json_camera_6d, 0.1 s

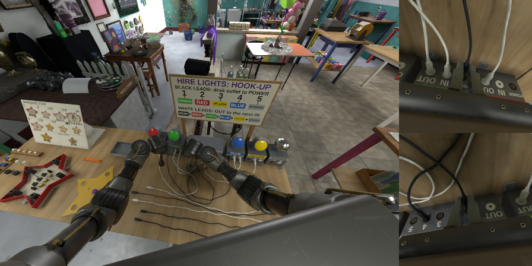R -19 150 828, 5 37 93, -99 -11 9, 10. L -197 130 844, 5 36 93, -99 -11 9, 10. Base. Camera 768, 0 -66 -75
{"right": {"position": [-0.019, 0.150, 0.828], "rotation": [-0.133, 0.922, -0.363, -0.990, -0.105, 0.094], "gripper": 0.010}, "left": {"position": [-0.197, 0.130, 0.844], "rotation": [-0.138, 0.925, -0.354, -0.989, -0.111, 0.094], "gripper": 0.010}, "base": [0.000, 0.000, 0.000]}

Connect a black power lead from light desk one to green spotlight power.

{"right": {"position": [-0.017, 0.144, 0.833], "rotation": [-0.142, 0.921, -0.362, -0.989, -0.113, 0.100], "gripper": 0.000}, "left": {"position": [-0.196, 0.125, 0.849], "rotation": [-0.139, 0.925, -0.353, -0.989, -0.112, 0.095], "gripper": 0.000}, "base": [0.000, 0.000, 0.000]}
